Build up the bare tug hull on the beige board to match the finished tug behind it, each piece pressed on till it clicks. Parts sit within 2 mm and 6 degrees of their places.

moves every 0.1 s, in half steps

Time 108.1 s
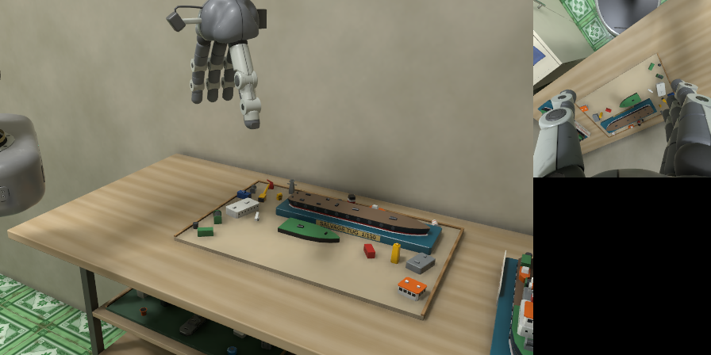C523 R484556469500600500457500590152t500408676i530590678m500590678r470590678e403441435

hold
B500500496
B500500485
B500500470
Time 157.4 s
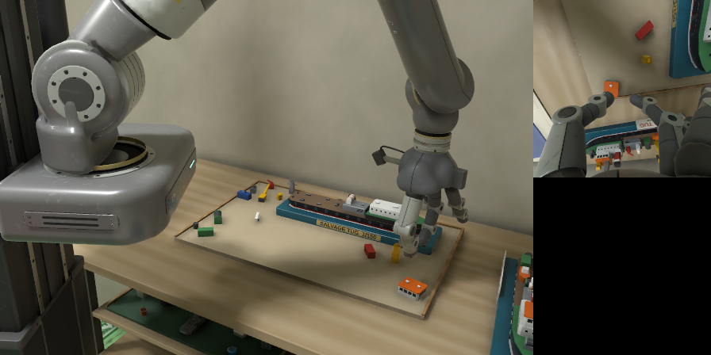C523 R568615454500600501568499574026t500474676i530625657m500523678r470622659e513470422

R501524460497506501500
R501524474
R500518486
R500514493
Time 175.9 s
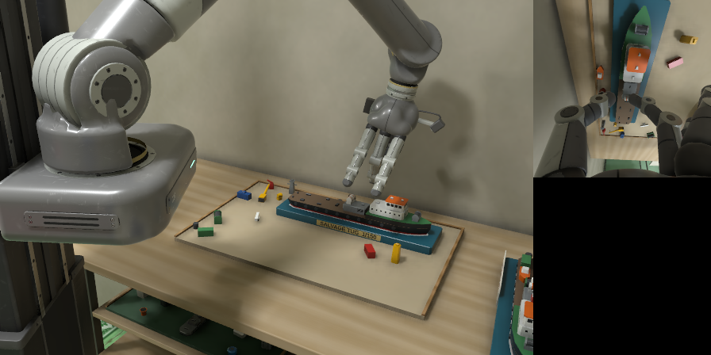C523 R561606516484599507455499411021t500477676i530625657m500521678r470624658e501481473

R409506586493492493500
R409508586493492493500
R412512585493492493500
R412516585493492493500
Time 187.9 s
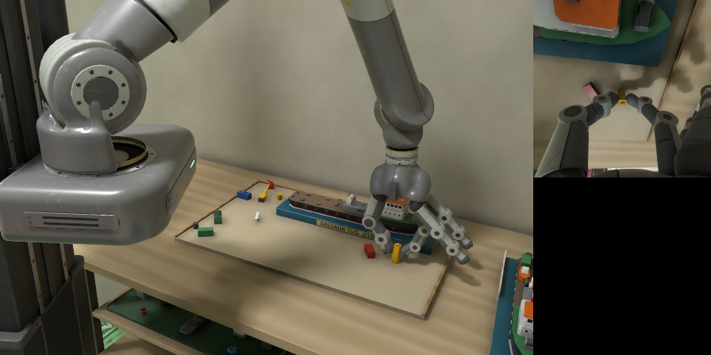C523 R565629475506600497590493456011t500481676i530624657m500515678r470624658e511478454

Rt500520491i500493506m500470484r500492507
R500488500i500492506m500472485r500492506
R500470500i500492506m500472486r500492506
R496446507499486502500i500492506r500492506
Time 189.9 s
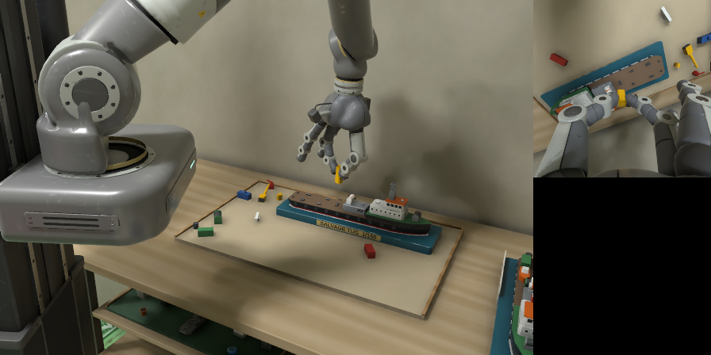C523 R540606522496600505436494577007t500483675i530598675m500514677r470595676e514477446

R478532540500434500500
R484538528500456500500
R492540512500480500500
R499532502503494499500
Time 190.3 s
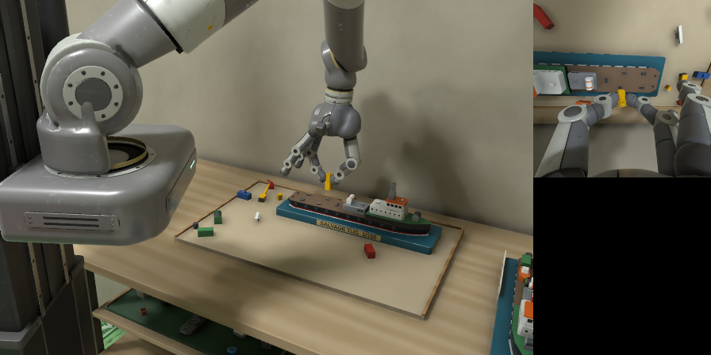C523 R536615528494600503413494550007t500483675i530598675m500514677r470595676e518485451

R500522500
R501514498
R500506500
hold
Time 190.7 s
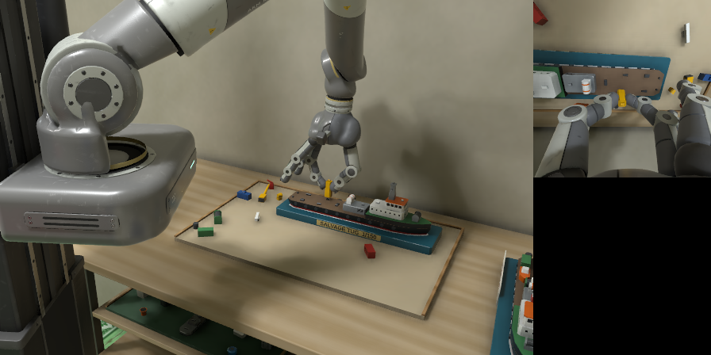C523 R536618528494600504413493549007t500483675i530598675m500514677r470595676e519487452

hold
hold
R503504499494498501500
R503508499491496503500
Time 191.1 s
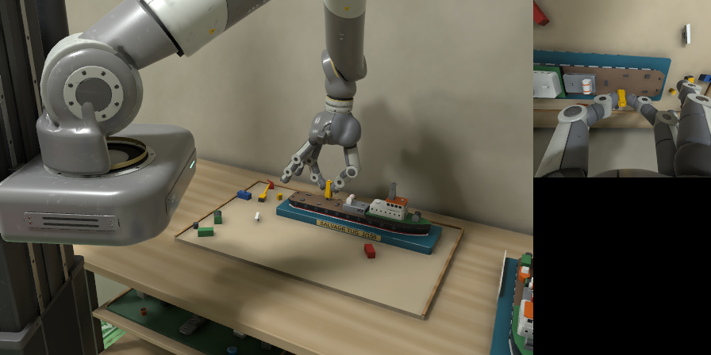C523 R536619528494600501413494548007t500483675i530598675m500514677r470595676e519488453

R499510502493496503500
R500510500
R501506498
R500504500
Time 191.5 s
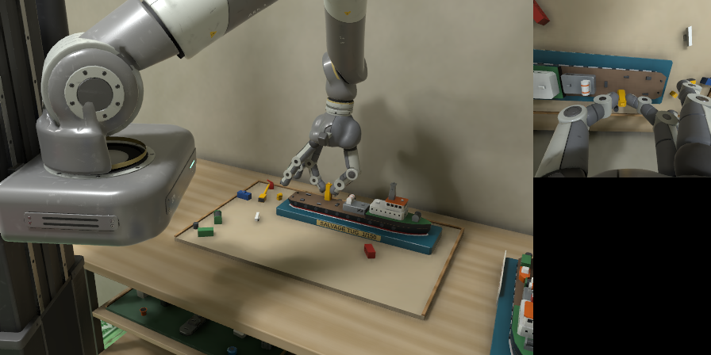C523 R536620528493600499412494547007t500483675i530598675m500514677r470595676e519490455

R500506500
hold
hold
R500508500
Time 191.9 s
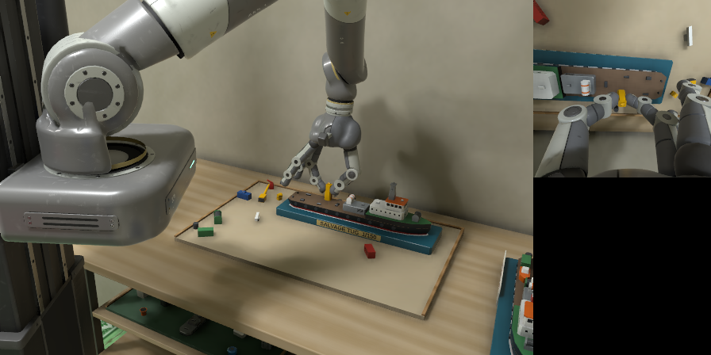C523 R536620528493600499412494547007t500483675i530598675m500514677r470595676e519490455

R500512500
R500516500
R500518500
R500518500
hold
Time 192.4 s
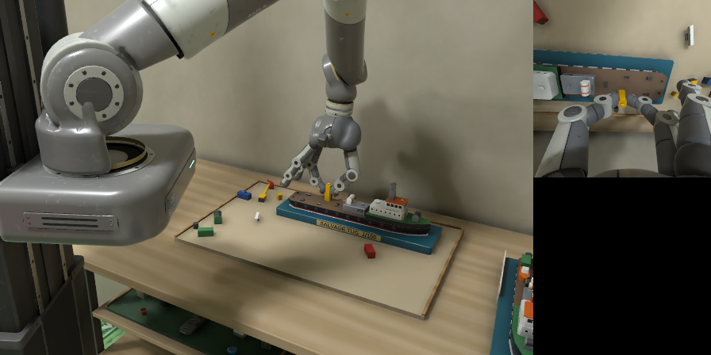C523 R536621528493600499412494547007t500484674i530598675m500514677r470595676e519490455

hold
R498506499499500502500t500509497m500485494
R498498499t500499500m500499500
R500498500t500499500m500501500
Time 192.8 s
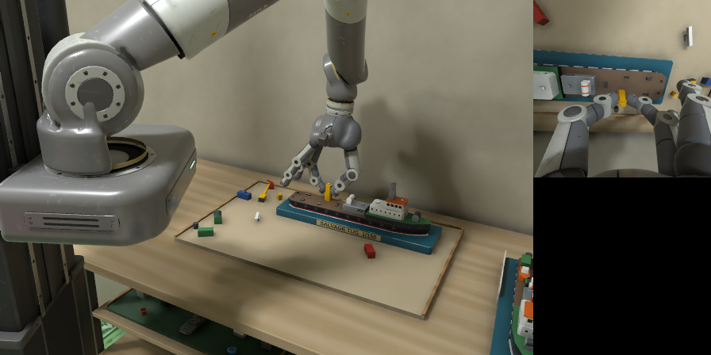C523 R536620528493600499412494547008t500483675i530598675m500515677r470595676e519490455

Rt500498500m500502500
R500498500t500497500m500503500
R499494502t500495500i500507496m500505500r500508496
R499480502t500494500i500515491m500506500r500517491
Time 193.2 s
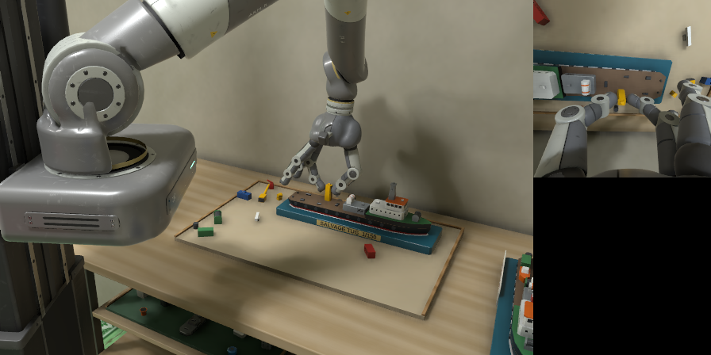C523 R536619528492600499412494547017t500479675i530601674m500519677r470598675e519490455

R503462499i500515490m500505501r500517490
R524448500501502498500t500497501i500514490r500516489
R551446503501506496500i500512491r500514489
R582464507499512494500i500511491r500512491
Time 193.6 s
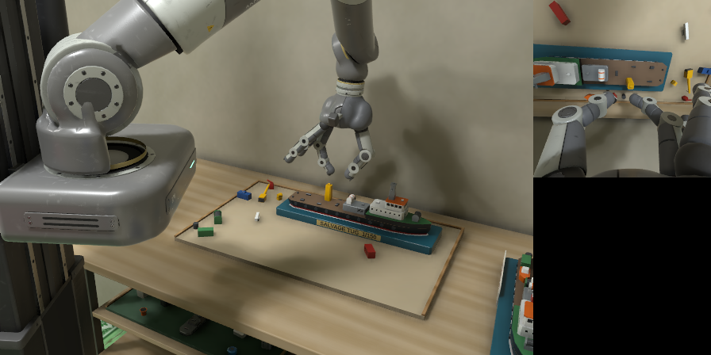C523 R544608529495600500414496550025t500475676i530619662m500523678r470619662e517485452

R603488509499514494500
R606508511500514493500i500504497r500504497
R591520508500512493500
R551540503
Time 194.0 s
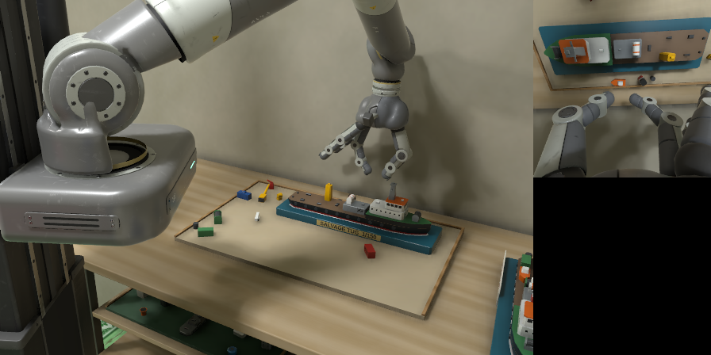C523 R565611531499600500419499558025t500474676i530625657m500523678r470625657e521494456

R516558501
R500556500e514532504
R500540500
R498524499
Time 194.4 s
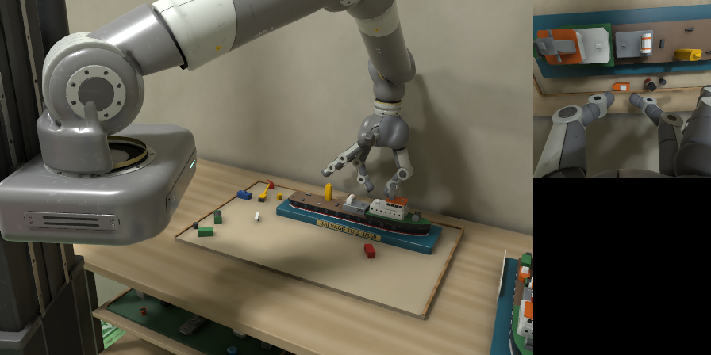C523 R566622531499600499419500558025t500475676i530624657m500523678r470625657e524501458

R498516499
hold
R500504500
hold
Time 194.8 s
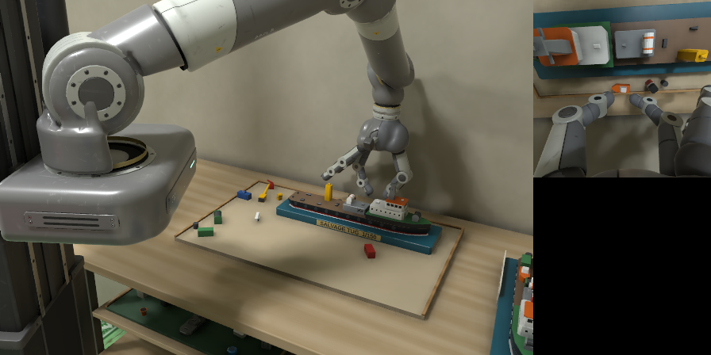C523 R566623531499600500419500558025t500475676i530624657m500523678r470625657e524503458

hold
hold
R501516498501500498500
R499532497
R499536497
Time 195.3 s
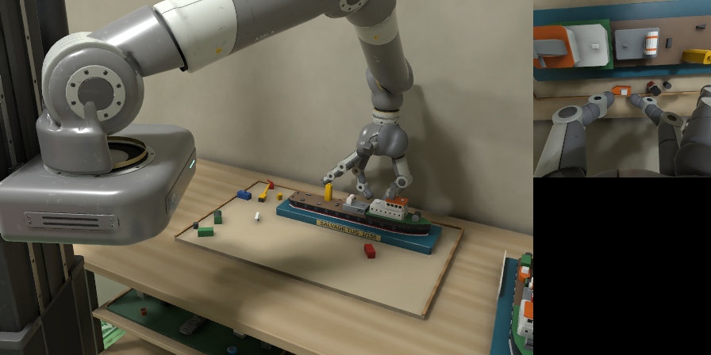C523 R566627531500600500419500558025t500475676i530624657m500523678r470625657e525504458

R500530500
R500520500
R501508498
hold
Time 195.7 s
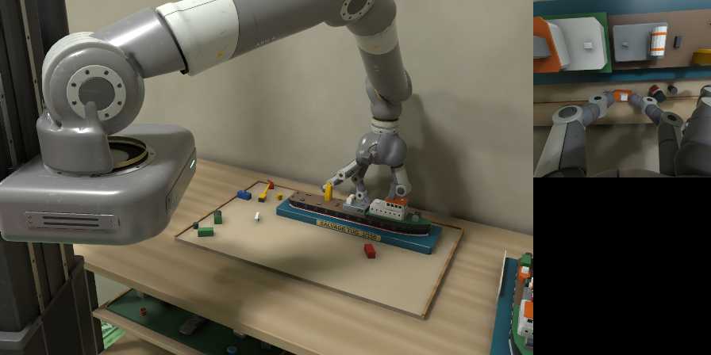C523 R566631531500600500419500558025t500475676i530624657m500523678r470625657e526507459

hold
Rt500504500m500495500
Rt500505500m500499500
hold
Rt500506500
hold
Rt500506499
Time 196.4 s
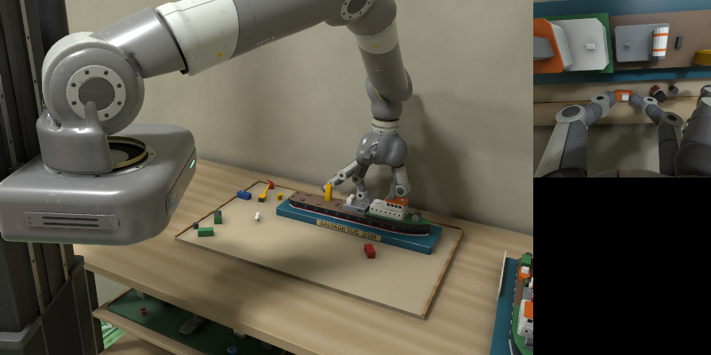C523 R566631530501600500419501558022t500479677i530624657m500524679r470625657e526507459

R497504501t500507499
Rt500506499
Rt500505500
Rt500503499m500495498
Rt500509496i500496503m500485495r500497503
Rt500514493i500493506m500476490r500493506
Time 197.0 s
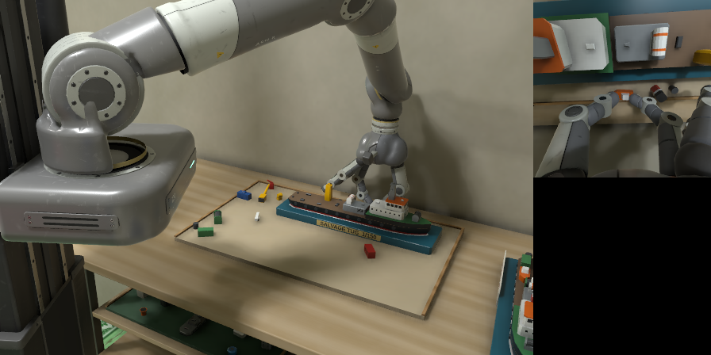C523 R566631530501600500419501558016t500482676i530624658m500522678r470624657e525507459

R497502501t500517492i500493506m500473489r500491508
R497486501500500500500i500492506r500492507
R496462499i500492506r500492506
R486430496i500492506r500492506
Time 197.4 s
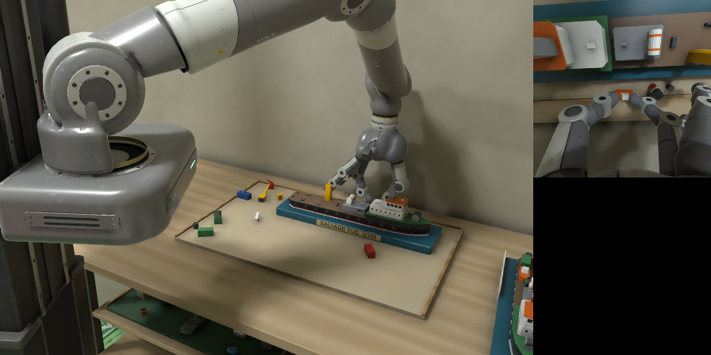C523 R566627531501600500419501558016t500482676i530614665m500522678r470615666e525504458

R472412491500498500500i500492505r500494504
R448412487500496500500i500492505r500494504
R425424483499494502500i500493504r500497502
R407446481499492502500i500492504r500497502
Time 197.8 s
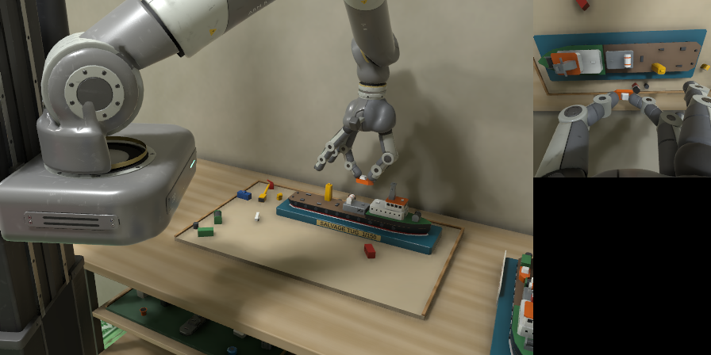C523 R555609528501600500417501556016t500482676i530605671m500522678r470607670e518486452

R396468479499490502500e466440475
R397498477499492502500i500494503
R411522479499494502500i500494503
R441540487499494502500
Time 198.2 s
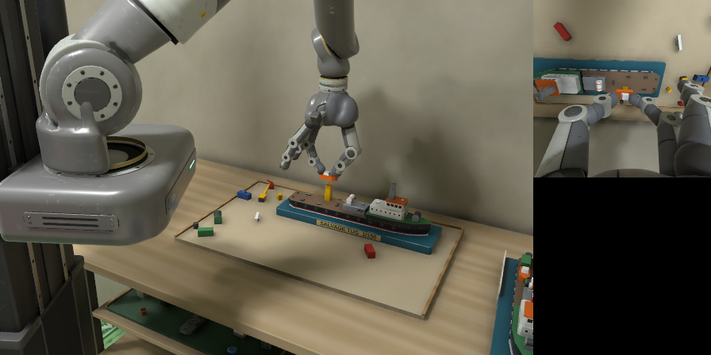C523 R533607523501600500414501551016t500482676i530598675m500522678r470606672e511476449

R474550495
R494548498
R498538499
R498524499
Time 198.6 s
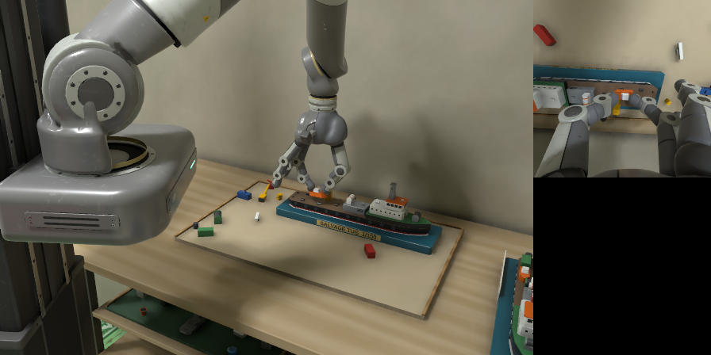C523 R530617522501600500413501550016t500482676i530595676m500522678r470606672e513480452

R500514500
hold
R500502500
hold
hold
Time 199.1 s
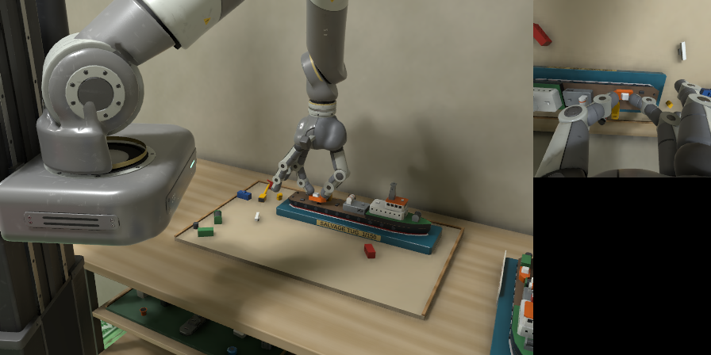C523 R530619522501600500413501550016t500482676i530595676m500522678r470606672e514481453

hold
R504502498500502500500
R505506496
R504510498
R501510498
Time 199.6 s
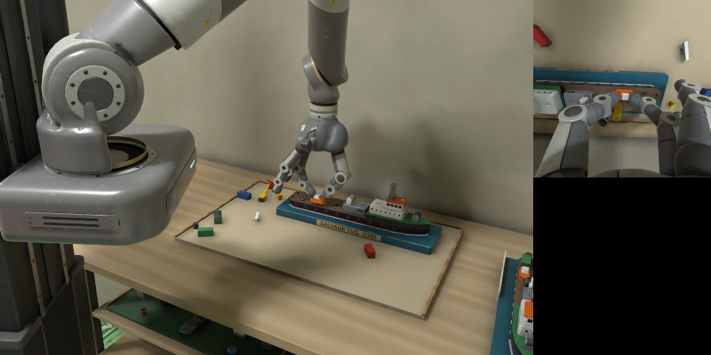C523 R531621522501600500414501550016t500482676i530595676m500522678r470606672e515482453

R500510500
R500512500
R500514500
R500516500
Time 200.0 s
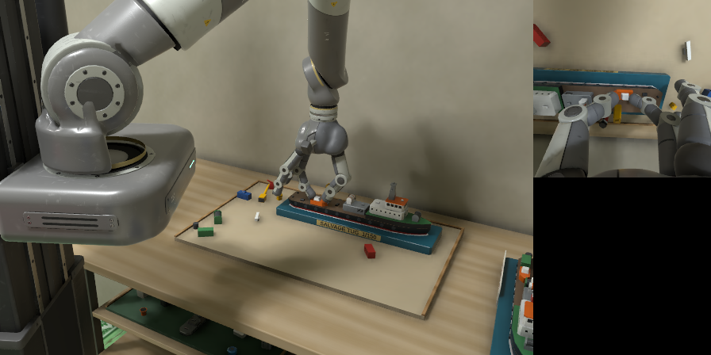C523 R531622522501600500414501550016t500482676i530595676m500522678r470606672e515483454

R500518500
hold
hold
R500506500t500515493i500502499m500476490r500502499
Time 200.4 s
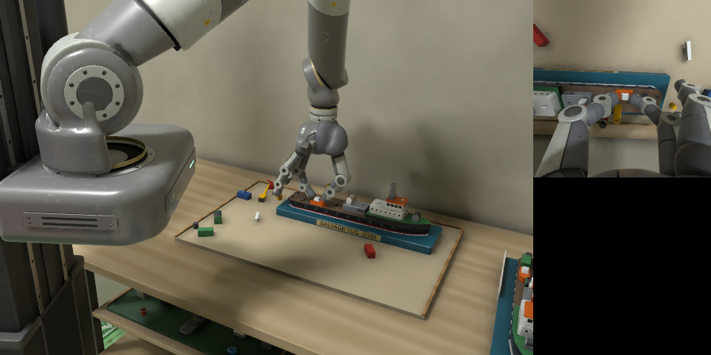C523 R531622522501600500414501550016t500482676i530595676m500521678r470606672e515483454

R500500500t500507497i500514492m500486495r500509494
R500498500t500497499i500524486m500497499r500513490
R500496500t500494500i500519488m500501500r500510492
Rt500493500i500516489r500506495
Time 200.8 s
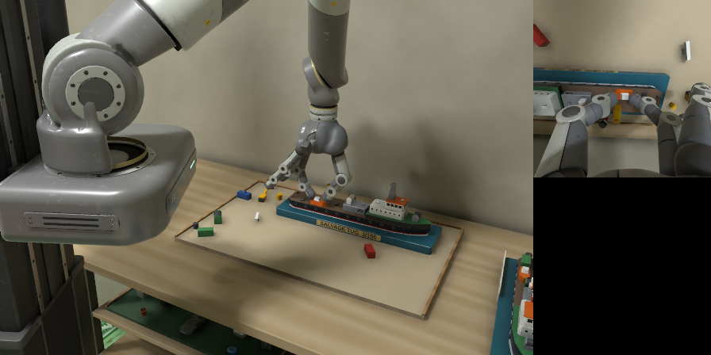C523 R531622522501600500414501550019t500479675i530616664m500521678r470614666e515483454

R501494498i500506495m500502500r500507495
R500488500t500497500i500511491m500501500r500506495
R498478499t500499500i500507493
R498466499i500504496r500507494
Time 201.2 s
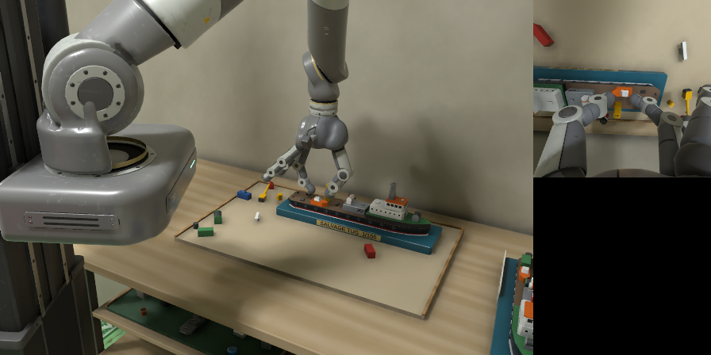C523 R531618522501600500413501550024t500475676i530624658m500523678r470619662e514481453

R501460498
R501470498
R500486500
hold
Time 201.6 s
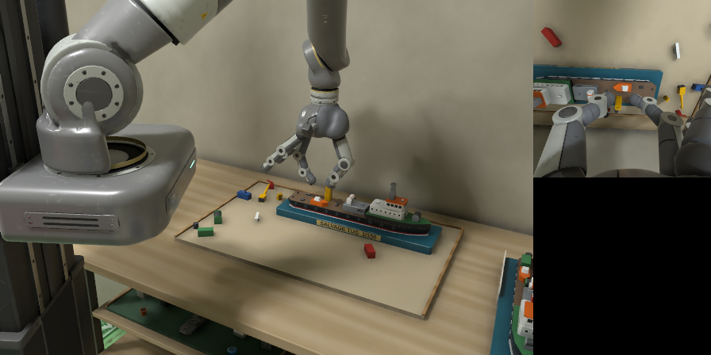C523 R531613522501600500414501550024t500475676i530625657m500523678r470625657e512477450

R500500500
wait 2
Rt500497501m500503501
Rt500481506m500519505
Rt500456507m500542506
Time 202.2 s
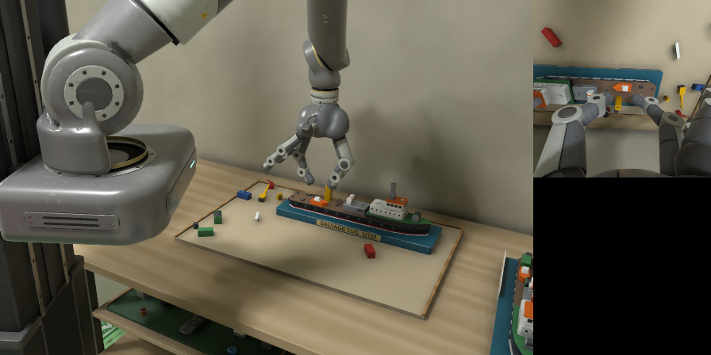C523 R531613522501600500414501550041t500467679i530625657m500532681r470625657e512477450

Rt500439500m500554501
Rt500447495m500551495
Rt500465492
Rt500484495
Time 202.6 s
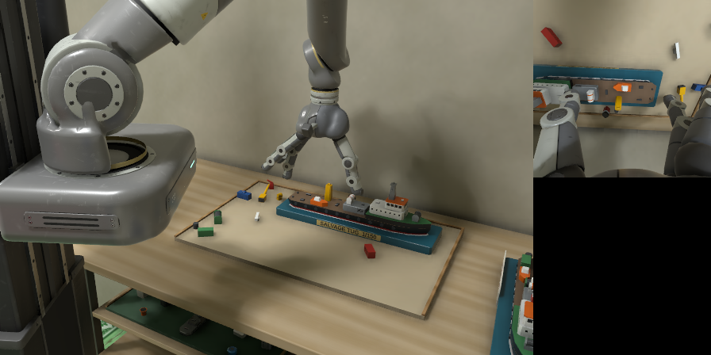C523 R531613522501600500414501550152t500411677i530625657m500588679r470625657e512477451

hold
hold
R487498498500498500500t500508500m500492500
R472500495502494501500t500512500m500488500
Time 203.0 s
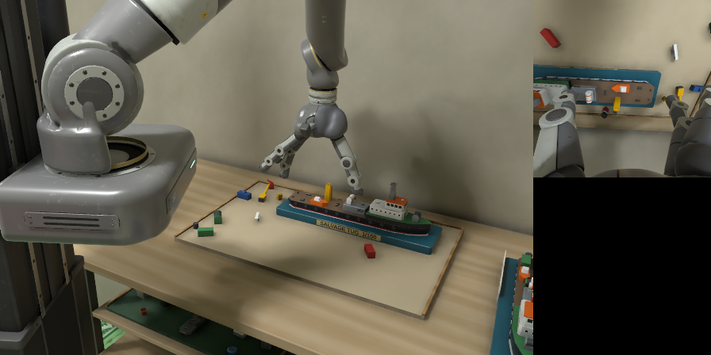C523 R529613522501600500413500549150t500412677i530625657m500586679r470625657e512477450

R449500490502490501500t500510499m500489500
R432500486501486503500t500508499m500490500
R416502485501482503500t500507499m500489500
R407504484502480504500t500507500m500489500
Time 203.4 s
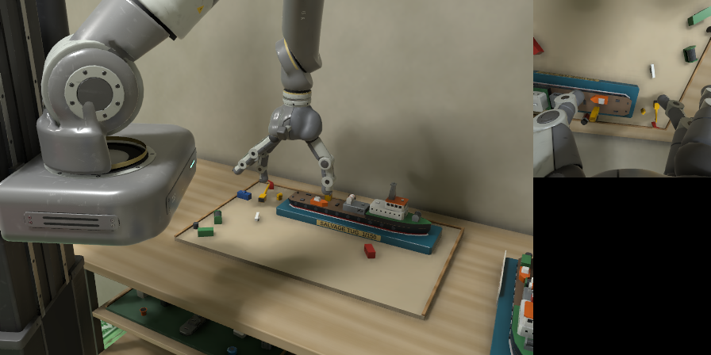C523 R512613519499600501408499539125t500423676i530625657m500571679r470625657e508473450

R406504483501478506500t500507499m500489499
R407504481499478504500t500507500m500489500
R406508483499480504500t500507500m500489500
R405510484501480506500t500508500m500488500e488492511
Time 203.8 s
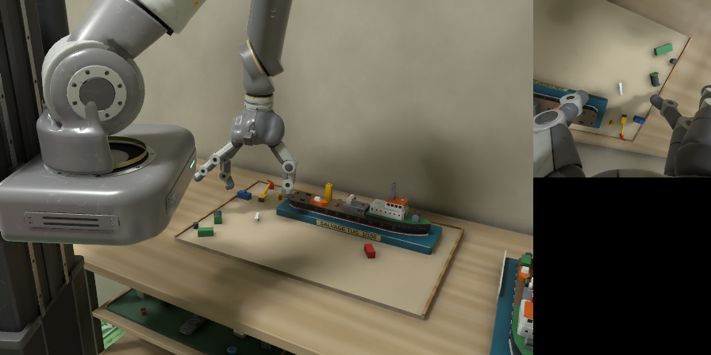C523 R491614515496600501403496523105t500430676i530625657m500558678r470625657e503469452

R406512483501480506500t500509500m500488500e487496515
R407514481501480506500t500509500m500488498e483498522
R410518483499482504500t500509500m500488492e483500529
R418522486501482503500t500509500m500488487
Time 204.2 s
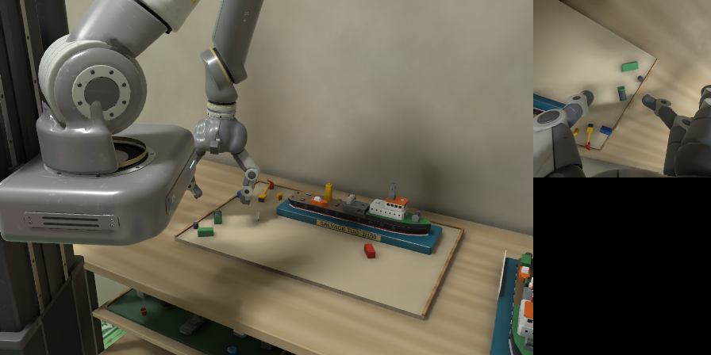C523 R473617511493600501401493510083t500438676i530625657m500545676r470625657e499468457

R431526488501484503500t500509499m500488484
R447530489499488504500t500510500m500489489
R468532493t500509498m500490494
R488534497t500512491m500490499
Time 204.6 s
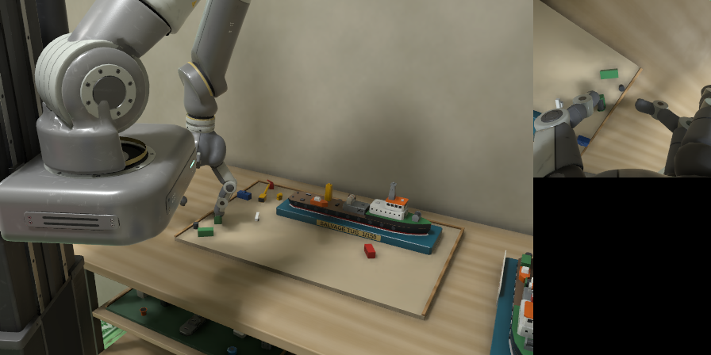C523 R461625509491600500400491501056t500450675i530625657m500529660r470625657e496471466

R496528499500498500500t500512487m500488500
R498520499t500512484m500495500
R500514500t500511488m500494499
R500508500t500509493
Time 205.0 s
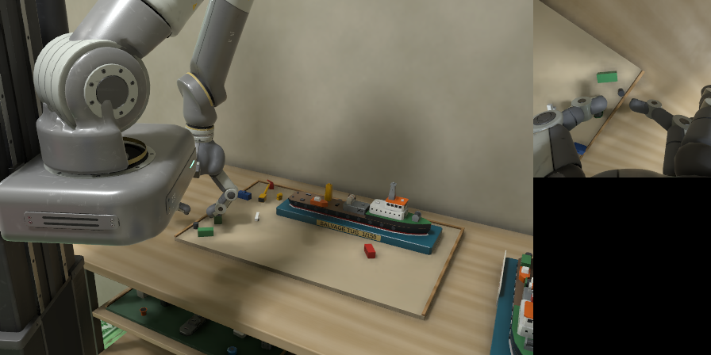C523 R461629509491600500400491500034t500464660i530625657m500522660r470625657e495474470

R500504500t500507498m500497500
Rt500506500
Rt500505501
Rt500506501
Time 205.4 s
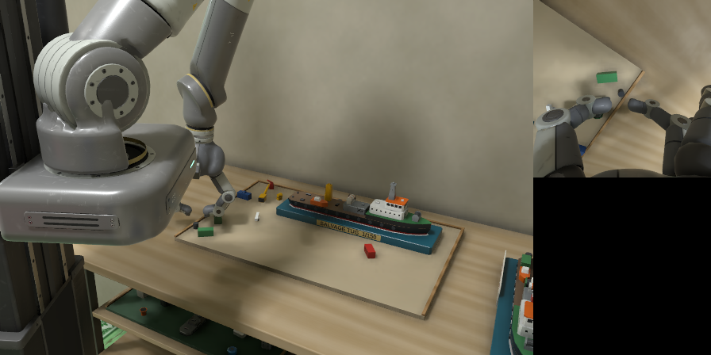C523 R461630509491600500400491500023t500472658i530625657m500519660r470625657e495474471

Rt500505501
Rt500505500
R501500498t500500499m500499500
R499502497t500502498i500498502m500495497r500499501
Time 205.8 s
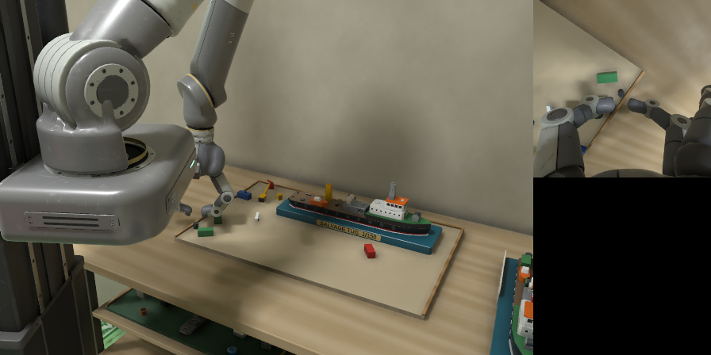C523 R461630509491600500400491500019t500477658i530625657m500519660r470625657e495474471

R499504497t500503500i500500501m500499500r500500499
R498510496502500501500t500503499i500498502m500496498r500499501
R498516496t500506498i500493506m500492497r500496503
R499518497t500501501i500500499m500502501r500504497
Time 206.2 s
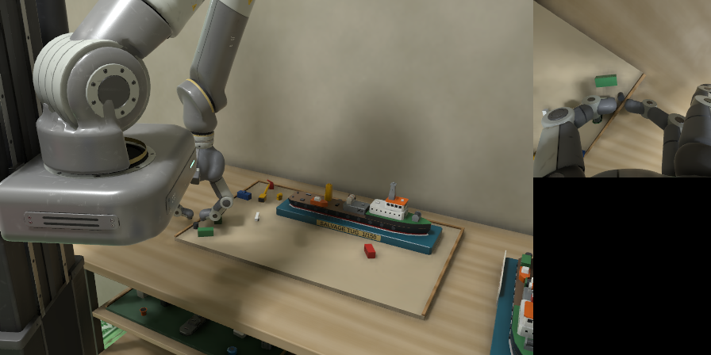C523 R461633508491600500400491500009t500480656i530619662m500512658r470621660e495475473

R500516500t500500501i500505496r500503497
R500512500
R501508498i500505496
R500504500i500502498
